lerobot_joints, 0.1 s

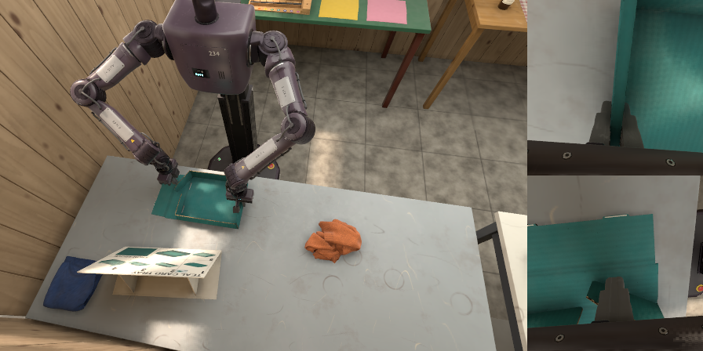R joints 70 43 -107 99 -61 -19 53, 398 -187 49, 0 1 -100, -100 1 0, 0. L joints 76 28 -118 85 -55 -10 -33, 448 142 26, 0 0 -100, 0 -100 0, 9. Torso joints 832. Base. Camera 924 356 1231, -46 -10 -88, -17 99 -3
{"right_j1.pos": 69.9, "right_j2.pos": 43.5, "right_j3.pos": -107.3, "right_j4.pos": 99.1, "right_j5.pos": -60.7, "right_j6.pos": -18.9, "right_j7.pos": 53.3, "right_grip.pos": 0, "left_j1.pos": 75.8, "left_j2.pos": 27.6, "left_j3.pos": -117.7, "left_j4.pos": 84.6, "left_j5.pos": -54.7, "left_j6.pos": -9.8, "left_j7.pos": -32.6, "left_grip.pos": 8, "t1.pos": 831.9, "forward.pos": 0.0, "left.pos": 0.0, "turn_left.pos": 0.0}

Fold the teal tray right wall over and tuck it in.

{"right_j1.pos": 69.2, "right_j2.pos": 44.2, "right_j3.pos": -107.5, "right_j4.pos": 101.3, "right_j5.pos": -60.6, "right_j6.pos": -20.3, "right_j7.pos": 54.4, "right_grip.pos": 0, "left_j1.pos": 75.8, "left_j2.pos": 27.4, "left_j3.pos": -117.7, "left_j4.pos": 84.4, "left_j5.pos": -54.9, "left_j6.pos": -9.7, "left_j7.pos": -32.6, "left_grip.pos": 0, "t1.pos": 832.0, "forward.pos": -0.1, "left.pos": 0.0, "turn_left.pos": 0.0}
